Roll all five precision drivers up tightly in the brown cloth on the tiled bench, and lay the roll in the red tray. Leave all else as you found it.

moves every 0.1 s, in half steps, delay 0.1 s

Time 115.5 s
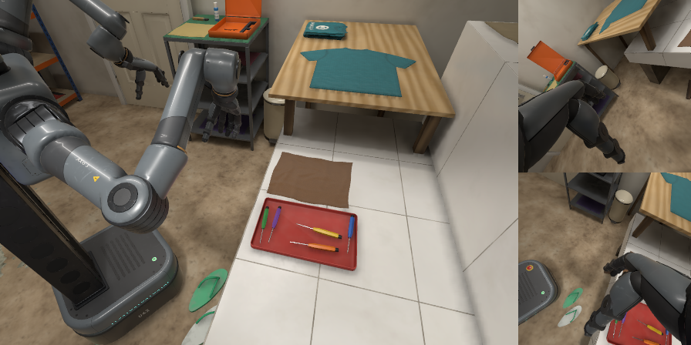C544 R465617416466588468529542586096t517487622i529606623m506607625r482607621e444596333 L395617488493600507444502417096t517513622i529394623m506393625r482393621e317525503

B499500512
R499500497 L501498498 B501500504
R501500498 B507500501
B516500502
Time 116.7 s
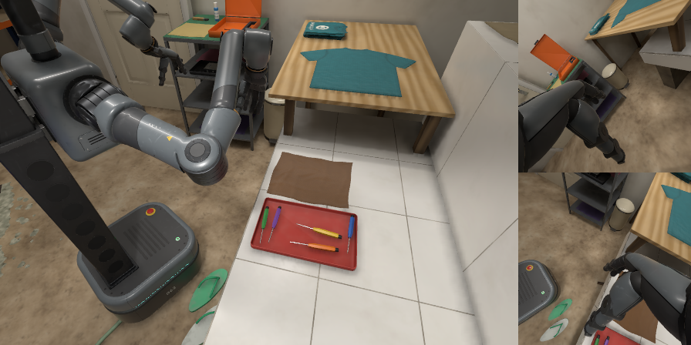C544 R489617452469588465522542588096t517487622i529606623m506607625r482607621e476596370 L414617518493599507450502413096t517513622i529394623m506393625r482393621e338525531

B571501512
B571501512
B571501511
B568501511
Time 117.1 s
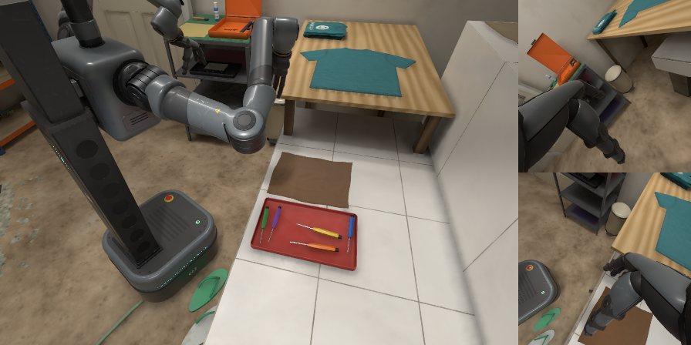C544 R508617479470588464519542589096t517487622i529606623m506607625r482607621e498596397 L431617543492599507453502412096t517513622i529394623m506393625r482393621e354525553

B565501511
B559501510
B554501508
B548500507
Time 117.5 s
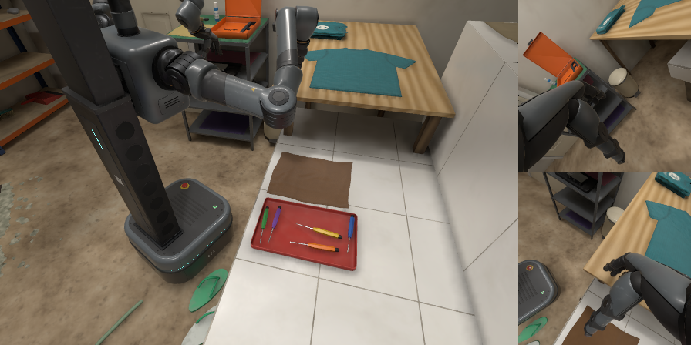C544 R524617505471588463516543589096t517487622i529606623m506607625r482607621e516596422 L445617566492599506456502410096t517513622i529394623m506393625r482393621e367525572

B541500505
B533500505
B523500505
B514500503
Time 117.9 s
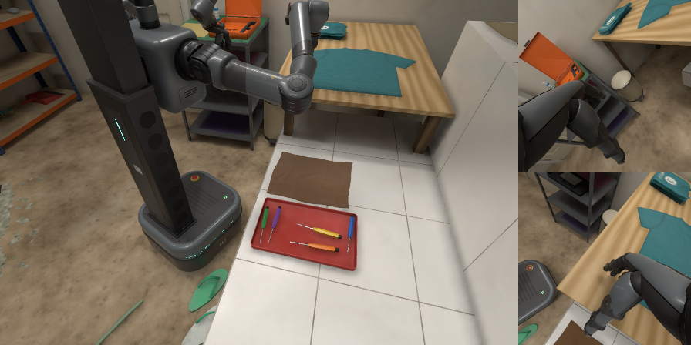C544 R534617520471588463515543589096t517487622i529606623m506607625r482607621e526596435 L454617580492599506458502409096t517513622i529394623m506393625r482393621e375525583

hold
B501500495
B501500487
B503500476
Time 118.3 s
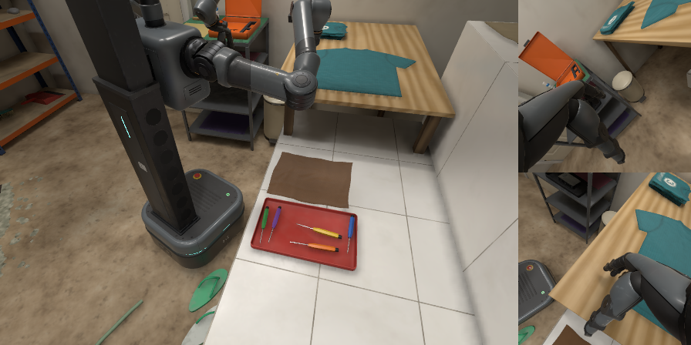C544 R535617522472588463515542589096t517487622i529606623m506607625r482607621e527596435 L455617582492599506458502409096t517513622i529394623m506393625r482393621e377525585

R503502499 B505500467
L503502499 B506500459
L503500499500502500500 B507500453
B507500446
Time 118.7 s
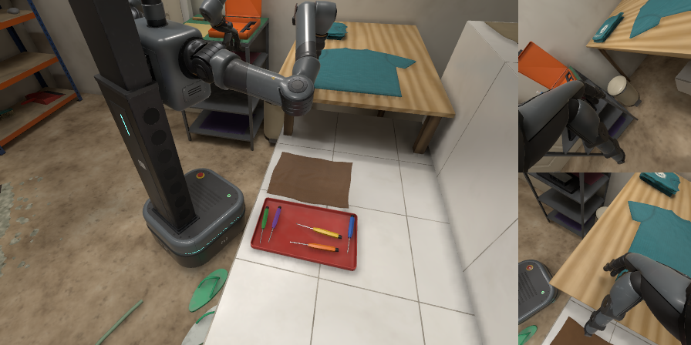C544 R539617510468588466524542587096t517487622i529606623m506607625r482607621e522596423 L466617578493599507449502414096t517513622i529394623m506393625r482393621e390525589

B508500440
R501500498 L501500498 B510499434
R499500497500502500500 B511499428
R501500498 B511499424
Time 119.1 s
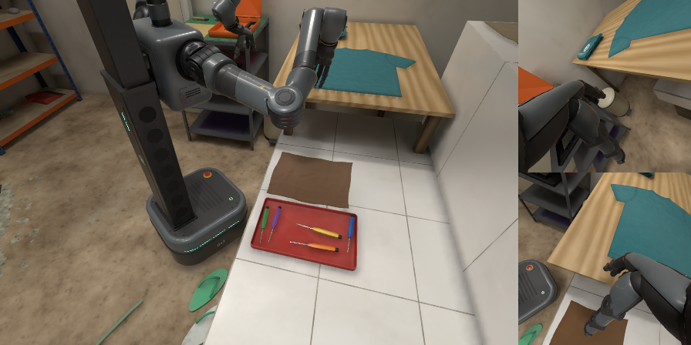C544 R544617488462588472539542582096t517487622i529606623m506607625r482607621e511596405 L485617568494600508433502426096t517513622i529394623m506393625r482393621e413525593

B511499421
B512499418
B512499416
B512499416
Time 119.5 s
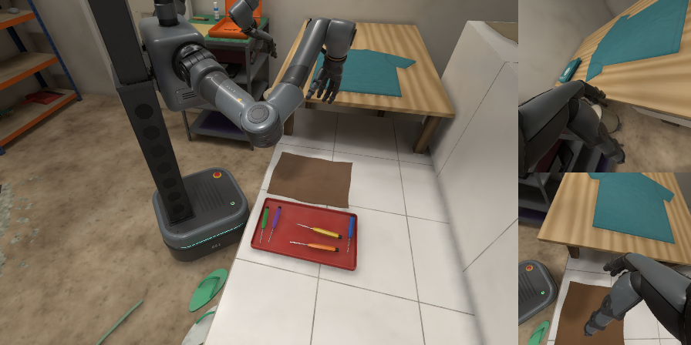C544 R545617458457588482558542570096t517487622i529606623m506607625r482607621e492596386 L506617550496600509418502443096t517513622i529394623m506393625r482393621e442525592

B512499416
R498500499 B512499417
B511499419
B511499421
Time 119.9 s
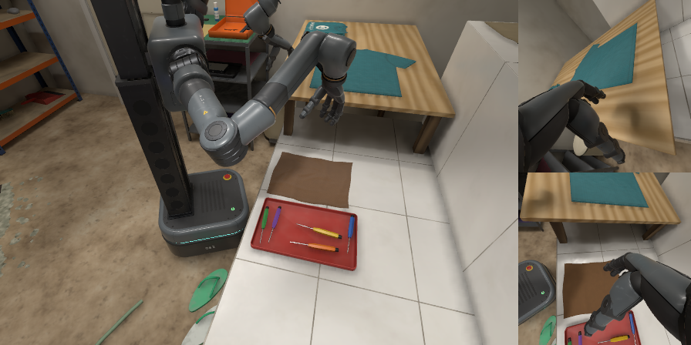C544 R538617429454588493573542553096t517487622i529606623m506607625r482607621e469596371 L523617528499599510406502465096t517513622i529394623m506393625r482393621e471525584

B511499425
B510499430
B509499437
B508499443
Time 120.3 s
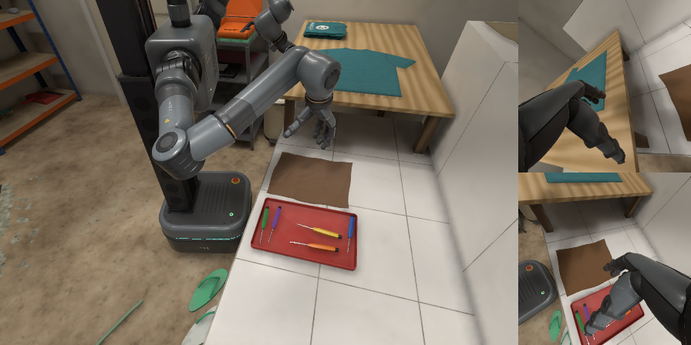C544 R525617404453588504583542536096t517487622i529606623m506607625r482607621e447596364 L532617504501599510401502487096t517513622i529394623m506393625r482393621e494525571

B508499449
R501500503 L499500502 B507499457
B505499465
B504499473
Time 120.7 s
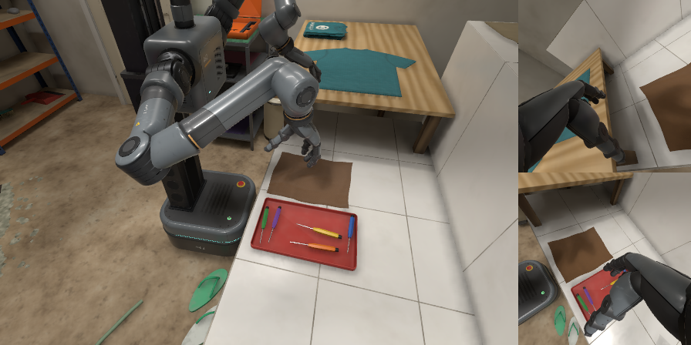C544 R515617390454588511587542524096t517487622i529606623m506607625r482607621e432596362 L536617488502599510400502501096t517513622i529394623m506393625r482393621e506525560

R499498502 B503500480
B501500489
R502500501500498500500 L501500503
hold
